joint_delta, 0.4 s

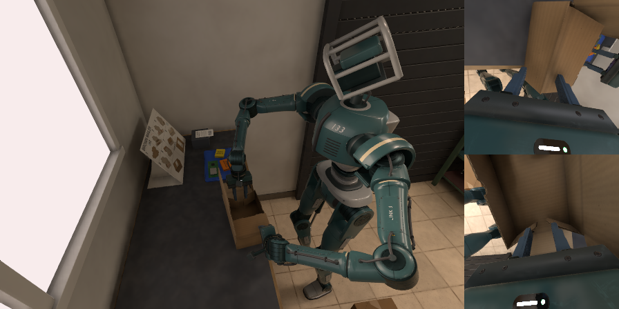R joints 82 26 -102 92 85 -65 -24, 464 -46 84, 2 18 -98, 100 2 3, 38. L joints 71 60 -99 99 124 -44 14, 427 175 81, 1 -70 -71, 1 -71 70, 59. Torso joints 497. Base. Camera 610 671 944, -13 -76 -64, -97 22 -6

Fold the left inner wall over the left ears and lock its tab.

R492496494492494504499501 L609416381532297506756487
